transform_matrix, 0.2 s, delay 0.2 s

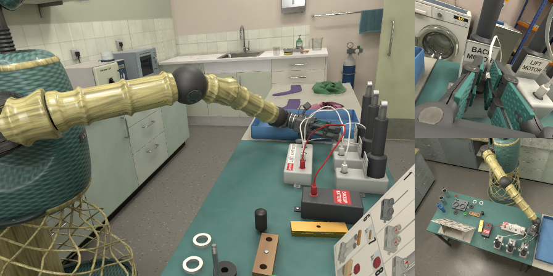R 1099 61 88, 81 -55 -18, -56 -83 1, 13. Camera 571 -953 519, 4 93 -36, 99 -8 -9
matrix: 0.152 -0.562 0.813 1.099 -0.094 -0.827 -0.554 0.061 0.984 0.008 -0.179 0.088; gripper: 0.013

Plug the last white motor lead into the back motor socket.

matrix: 0.157 -0.563 0.811 1.099 -0.095 -0.826 -0.555 0.061 0.983 0.011 -0.183 0.088; gripper: 0.025
